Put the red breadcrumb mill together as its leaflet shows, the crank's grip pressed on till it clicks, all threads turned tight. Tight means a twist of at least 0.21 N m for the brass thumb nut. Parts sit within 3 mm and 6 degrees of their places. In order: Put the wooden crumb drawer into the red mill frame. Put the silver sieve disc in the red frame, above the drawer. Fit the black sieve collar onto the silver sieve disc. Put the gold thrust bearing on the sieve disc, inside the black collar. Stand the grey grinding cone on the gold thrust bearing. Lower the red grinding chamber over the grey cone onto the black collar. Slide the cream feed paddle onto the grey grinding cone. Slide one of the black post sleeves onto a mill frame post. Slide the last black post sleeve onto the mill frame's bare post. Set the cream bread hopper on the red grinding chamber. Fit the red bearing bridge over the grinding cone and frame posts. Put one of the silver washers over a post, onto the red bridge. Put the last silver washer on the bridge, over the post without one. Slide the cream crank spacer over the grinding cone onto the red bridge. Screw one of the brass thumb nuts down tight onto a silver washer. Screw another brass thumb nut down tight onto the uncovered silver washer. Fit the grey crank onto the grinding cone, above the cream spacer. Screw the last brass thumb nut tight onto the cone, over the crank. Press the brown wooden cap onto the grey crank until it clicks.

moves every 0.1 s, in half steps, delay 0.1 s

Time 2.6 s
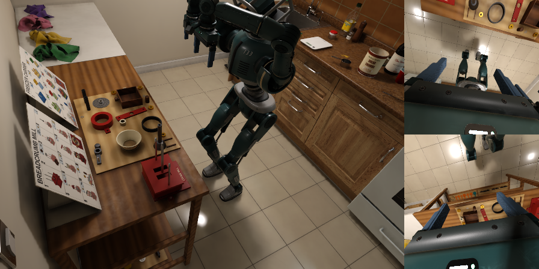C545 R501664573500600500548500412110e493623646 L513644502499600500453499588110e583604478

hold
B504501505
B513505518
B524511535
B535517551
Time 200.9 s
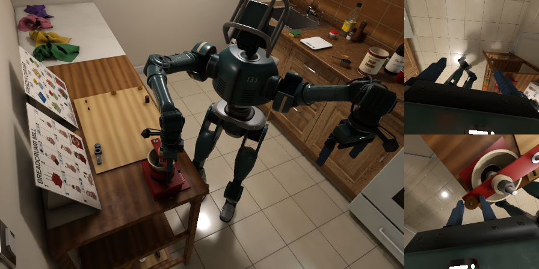C545 R489700404500600498481502598037e468644477 L611644375500600499405499469110e648622432

R500500500502386502500
R500500500500386500500
R500502500500388500500
R500502500500386502500e500502498
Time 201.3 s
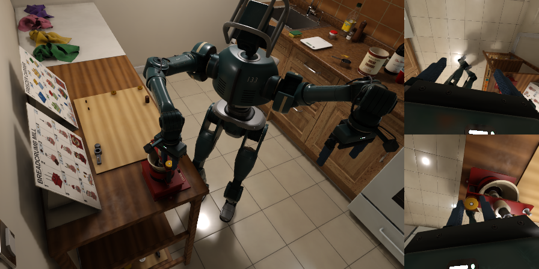C545 R489700404500600498414501551037e468647477 L611644375500600499405499469110e648622432

R500500500500386502500
R500498500500386502500
R500500500500386502500
R500500500502386500500
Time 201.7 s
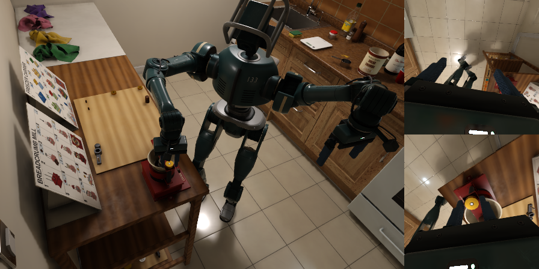C545 R489700404500600498405499470037e467648477 L611644375500600499405499469110e648622432

R500500500502386500500
R500500500500386502500
R500500500500386502500
R500500500500386502500
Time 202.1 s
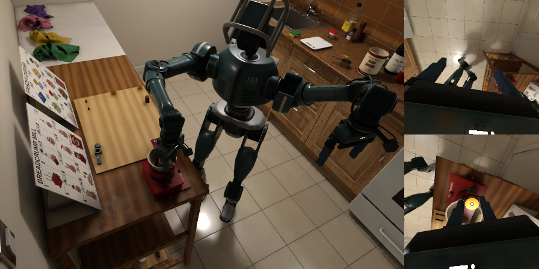C545 R489700404500600498460498408037e467650476 L611644375500600499405499469110e648622432

R502502500500386500500
R500502500500386500500
R498500500500388502500
R500498500500386502500
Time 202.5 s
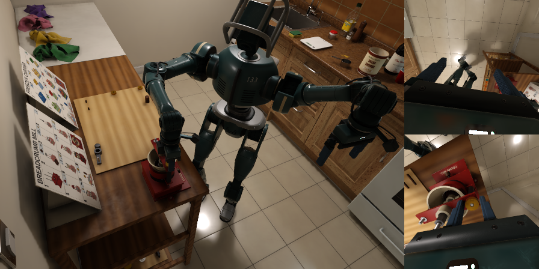C545 R489700404501600498541498409037e466652476 L611644375500600499405499469110e648622432

R500500500502386502500
R500502500502386502500
R500500500500410502500
R500500500500456500500
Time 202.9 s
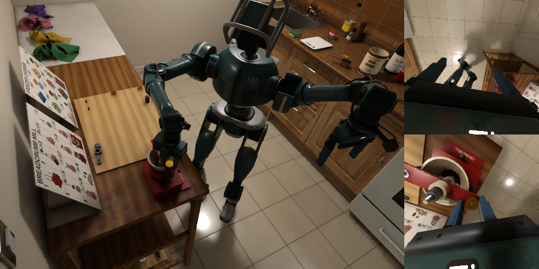C545 R489700404500600499595499469037e466653476 L611644375500600499405499469110e648622432

hold
hold
hold
R500500500500500500463
hold
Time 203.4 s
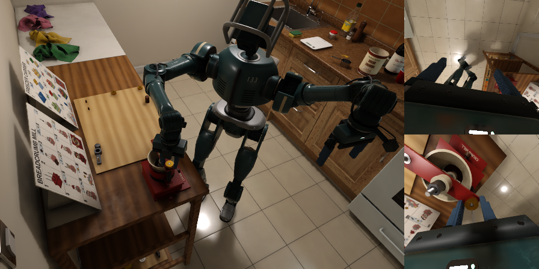C545 R489700404501600499598499479037e466654476 L611644375500600499405499469110e648622432

hold
hold
hold
hold
R500500500500526500500
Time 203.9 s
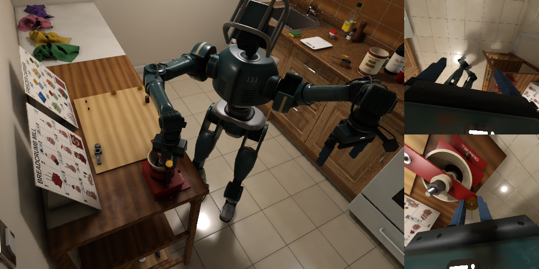C545 R488700404501600499598499480027e466654476 L611644375500600499405499469110e648622432

R500500500500570500500e500492504
R500500500500602500500
R500500500500614498500
R500500500498614498500
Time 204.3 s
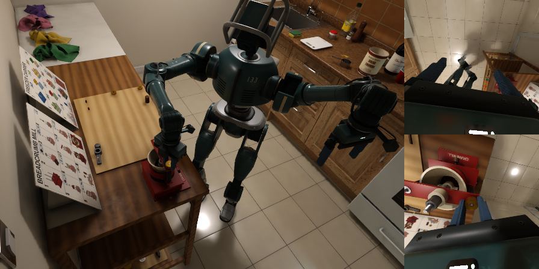C545 R489700404500600499573499432027e466652476 L611644375500600499405499469110e648622432

R500500500498614498500
R500500500498614498500
R500500500498614498500e498490506
R500500502498614498500
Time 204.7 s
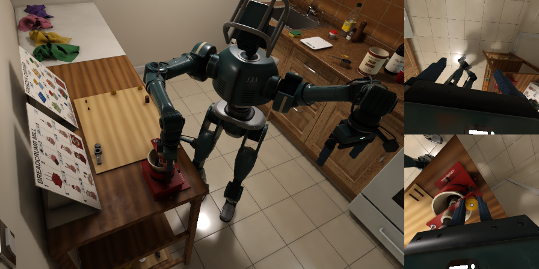C545 R489700404500600499498499400027e467652476 L611644374500600499405499469110e648622432

R500500502498614498500
R500500502498614498500
R500500502498614498500
R500500502498614498500
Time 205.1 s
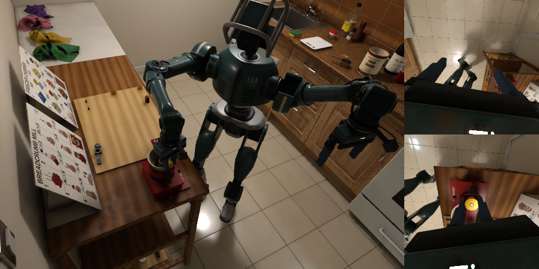C545 R489700403500600499423500436027e467650476 L611645374500600499405499469110e648622432

R500500502498614498500
R500500502498614500500e500486506
R500500502500614498500
R500500502500614498500
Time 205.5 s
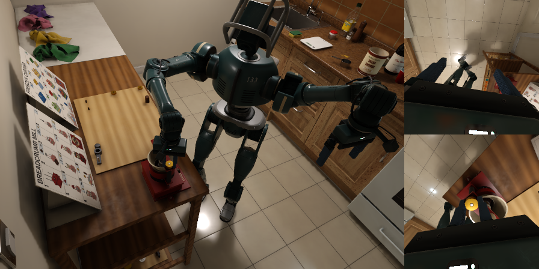C545 R489700403500600499401500515027e467648476 L611645374500600499405499469110e648622432

R500500502498614498500
R502498502498614498500
R502498502498614498500
R502498502498614496500
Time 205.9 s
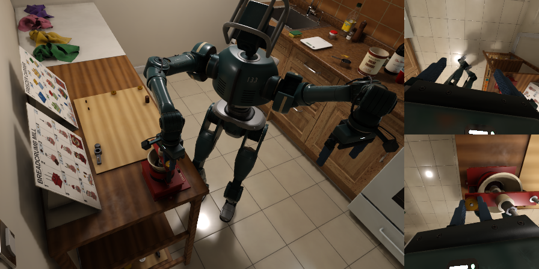C545 R488700403499600499446501584027e468646476 L611645374500600499405499469110e648622432

R502498502498614496500e502484504
R502498502498614498500
R502498502498614498500
R502498500498614498500
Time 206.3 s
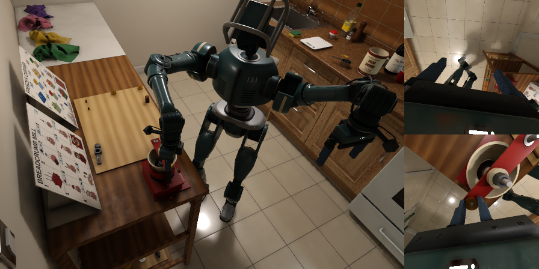C545 R488700404500600499527501596027e469643476 L611644374500600499405499469110e648622432

R502498500496614498500
R500498500496590498500
R500498500498544498500
hold
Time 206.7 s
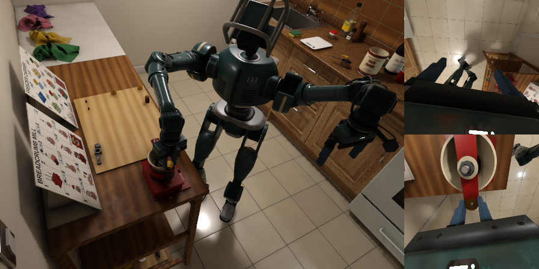C545 R489700404500600499583500555027e470641477 L611644375500600499405499469110e648622432

hold
R500498500498500500500
hold
R500498500498500500510
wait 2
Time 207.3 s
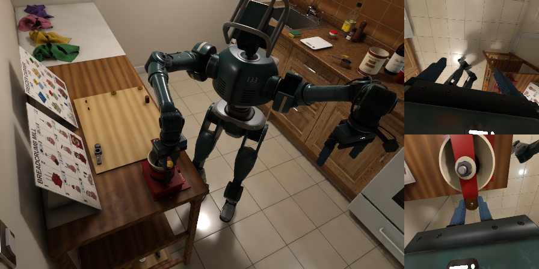C545 R489700404500600499584501554032e470641477 L611644375500600499405499469110e648622432

R500500500500500500500
R500502500500474500500
R502502500500428500500
R500500500500394502500
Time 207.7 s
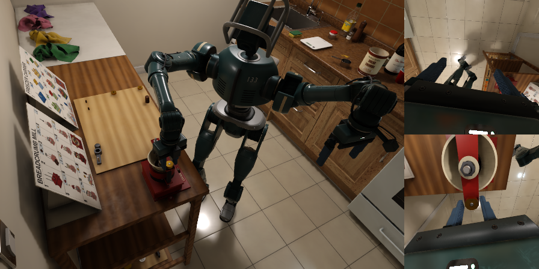C545 R489700404500600498575501566037e470641477 L611644375500600499405499469110e648622432

R500500500500384502500
R500502500502382502500
R500500500502382502500
R500500500500382502500
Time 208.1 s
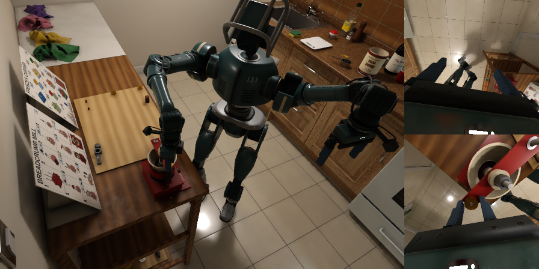C545 R489700404500600499499501600037e469644477 L611644375500600499405499469110e648622432

R500500500500384500500
R500500500500382502500
R500502500500382502500e498504500
R500502500500382502500
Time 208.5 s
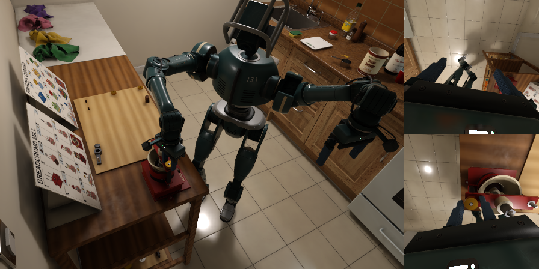C545 R489700404500600498423501564037e468647477 L611644375500600499405499469110e648622432

R500500500500382502500
R500500500502382502500
R500500500502382502500
R502500500500384500500
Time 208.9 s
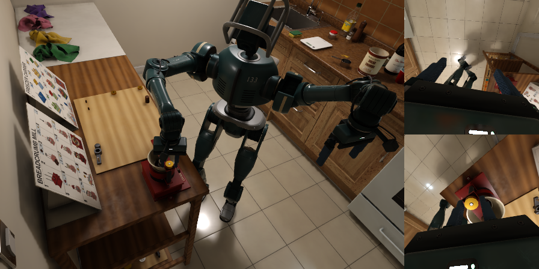C545 R488700404500600499402500482037e467648476 L611644375500600499405499469110e648622432

R500500500500382500500
R500500500500382502500
R500500500500384502500
R500500500500408500500
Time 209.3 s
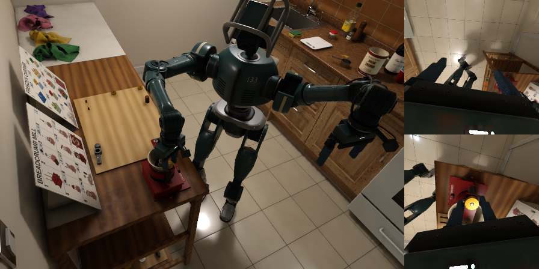C545 R489700404500600498450498413037e467650476 L611644375500600499405499469110e648622432

R500500500500454500500
hold
hold
R500500500500500500463
